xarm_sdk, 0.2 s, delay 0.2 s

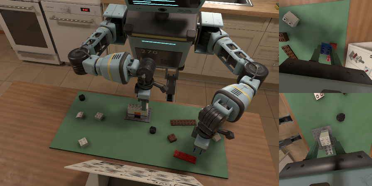R 457 -23 115, 0 0 -100, 100 1 0, 47. L 617 233 68, 0 0 -100, 95 -31 0, 31. Base. Camera 1080 52 843, -68 -11 -72, -17 99 1
right.set_servo_cartesian([456.6, -22.8, 114.6, -179.9, 0.1, 90.3])
right.set_gripper_position(360)
left.set_servo_cartesian([616.9, 233.0, 68.3, -179.9, -0.1, 72.1])
left.set_gripper_position(236)
base.move(0.0, 0.0, 0.0)

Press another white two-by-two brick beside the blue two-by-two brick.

right.set_servo_cartesian([493.2, -69.0, 119.4, -179.8, 0.1, 82.1])
left.set_servo_cartesian([564.2, 136.5, 99.9, -179.6, -0.1, 78.2])
left.set_gripper_position(120)
base.move(-0.1, -0.1, 0.0)
